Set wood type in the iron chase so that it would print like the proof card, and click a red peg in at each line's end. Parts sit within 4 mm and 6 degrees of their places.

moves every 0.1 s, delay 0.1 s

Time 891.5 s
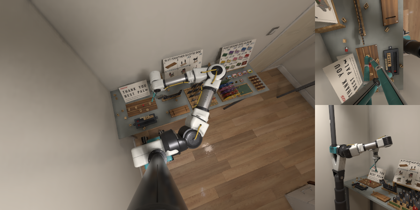C569 R494725364499600504461503408048t500579673i498508713m499497712e582630347

R494436515503501500500
R494438519504501500500
R493440523505501500500e497477492
R493442529506501501500e495478493
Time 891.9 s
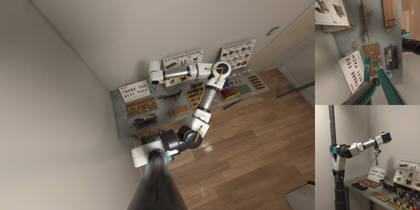C569 R492705370498600508460506409048t500579673i498508713m499497712e582621344

R492446533507502501500
R493452539508502501500
R496459545511503502500
R501469551513503502500e500496498
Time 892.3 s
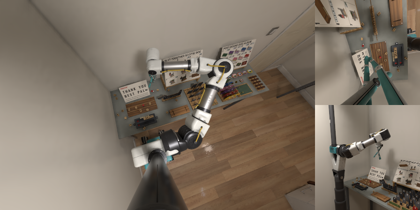C569 R490688382497599515458513410048t500579673i498508713m499497712e579614342

R510478552515504503500e510501496
R524489547517504503500e525509492
R538498537518504504500e541517486
R550509523517504504500e553525480
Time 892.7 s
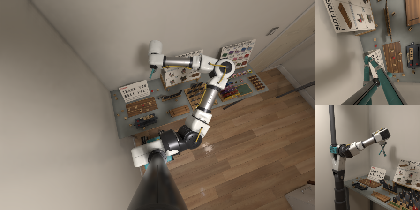C569 R494682399495595531453525415048t500579673i498508713m499497712e581614341

R555517509515504504500
R555527498513503503500
R553534491510502502500
R548539486508502502500
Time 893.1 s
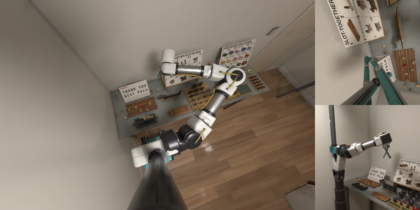C569 R511687404493588546449536422048t500579673i498508713m499497712e597622334

R545542484507501502500
R541546483506501501500
R537550484505501501500
R533554486504501501500
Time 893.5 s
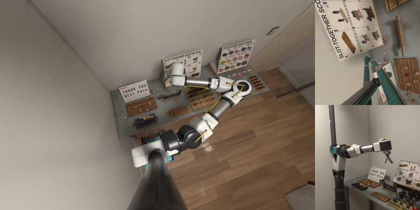C569 R526701401492585553447541426048t500579673i498508713m499497712e613636325

R528557488504501501500
R523559491
R518561494503501501500
R512562497
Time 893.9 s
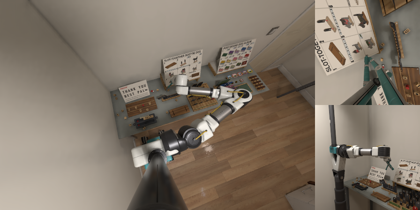C569 R534717398491582556446543428048t500579673i498508713m499497712e620648316

R507563500503500501500
R502563502e496523504
R498564505502500500500e492523511
R494563508e487523517
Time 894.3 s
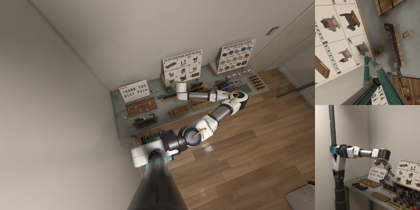C569 R537740399491581558445545429048t500579673i498508713m499497712e621654316

R491560510
R489554510501500501500
R488548509
R488542508
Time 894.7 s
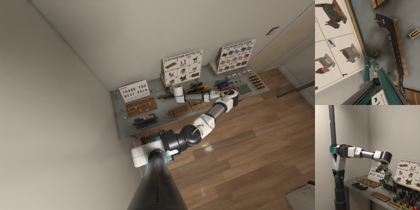C569 R535760402491580559445545430048t500579673i498508713m499497712e615662323

R489535508
R493522505
R496511502
hold
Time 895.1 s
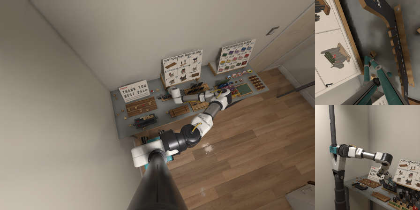C569 R532771405491580559445545430048t500579673i498508713m499497712e610667328

hold
hold
R503502504
R507505507
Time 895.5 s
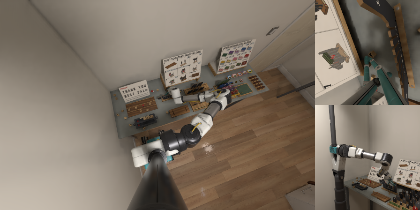C569 R532772405491580559445545430048t500579673i498508713m499497712e610668329

R507507507
R504507504
R501506501
R500505499
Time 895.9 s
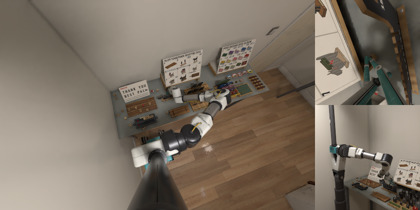C569 R534774407491580559445545430048t500579673i498508713m499497712e609668329

hold
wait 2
R499500499i498497499
hold
Ri498496499
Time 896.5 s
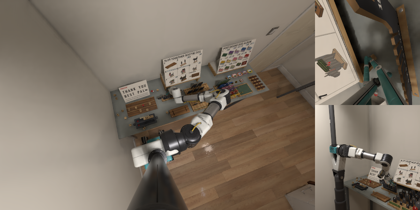C569 R534775407491580559445545430048t500579673i497507712m499496712e609669329

Ri498496500
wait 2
R500500499
Ri500497500
Ri501497500
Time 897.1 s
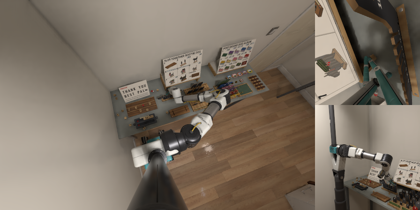C569 R534775407491580559445545430049t500579673i496506713m498495712e609669329

Ri502498500
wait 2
R497500499498500499500i500496499
R494499497494500498500
R489498496490500498500i500496499m502504500
R486498494486500498500
